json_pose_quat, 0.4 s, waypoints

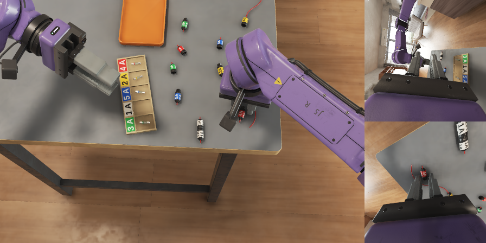R 512 -332 15, 5 -8 -100, 37 93 -6, 20. L 521 -80 162, -60 -77 -23, 5 25 -97, 27. Camera 200 -170 769, 36 -4 -93, -11 -99 0
{"right": {"position": [0.512, -0.332, 0.015], "rotation": [0.030, 0.189, 0.981, -0.035], "gripper": 0.020}, "left": {"position": [0.521, -0.080, 0.162], "rotation": [0.235, -0.212, -0.755, 0.574], "gripper": 0.027}}

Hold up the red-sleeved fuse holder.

{"right": {"position": [0.512, -0.332, 0.020], "rotation": [0.030, 0.191, 0.981, -0.035], "gripper": 0.000}, "left": {"position": [0.521, -0.079, 0.162], "rotation": [0.234, -0.212, -0.758, 0.570]}}
